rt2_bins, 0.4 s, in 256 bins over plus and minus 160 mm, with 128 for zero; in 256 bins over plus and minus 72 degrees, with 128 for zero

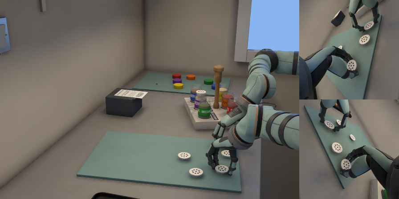R 504 72 23, 2 0 -100, 87 50 2, 32, tips 13 17 104, 20 61 105, 5 62 105. L 504 224 22, 1 -1 -100, -87 50 -1, 34, tips 13 -16 105, 20 -62 105, 6 -63 106. Base. Camera 444 1078 530, 28 -90 -35, -96 -30 -1

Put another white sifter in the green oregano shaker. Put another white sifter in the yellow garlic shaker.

0 127 127 134 128 128 128 201 128 123 129 128 129 128 128 130 129 128 127 137 128 128 128 212 128 124 128 128 130 128 128 131 128 128 128 128
